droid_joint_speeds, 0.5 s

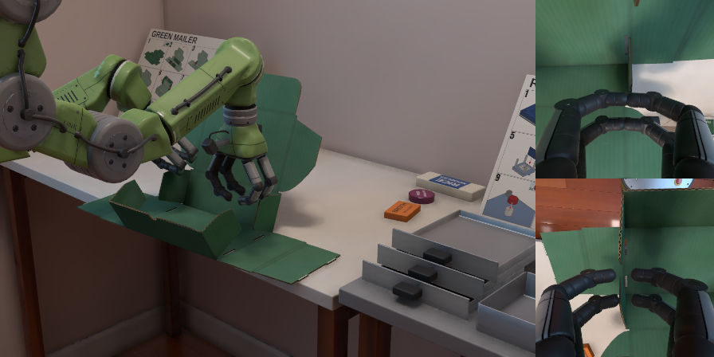R joints -3 -9 56 64 122 146 29, 499 -176 874, 0 1 -100, -10 100 1, 16, tips 18 -17 130, 18 15 130, -18 15 129, -18 -15 130. L joints -21 -5 23 97 137 99 80, 558 69 870, 56 1 -83, -2 100 0, 0, tips 18 8 123, 18 -3 124, -18 -6 126, -18 5 126. Torso joints 713. Base. Camera -405 -1137 1373, 67 66 -33, 70 -71 -1

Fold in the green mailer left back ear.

[0.01, 0.09, -0.35, 0.08, 0.26, -0.36, 0.26, 0.94, 0.000, 0.009, 0.005, 0.000, -0.007, 0.003, 0.000, -0.006, 0.004, 0.000, 0.006, 0.004, 0.00, 0.00, 0.00, 0.00, 0.00, 0.00, 0.00, 1.00, 0.000, 0.003, 0.001, 0.000, -0.005, 0.000, 0.000, -0.004, 0.000, 0.000, 0.004, 0.000, 0.000, 0.000, 0.000, 0.000]
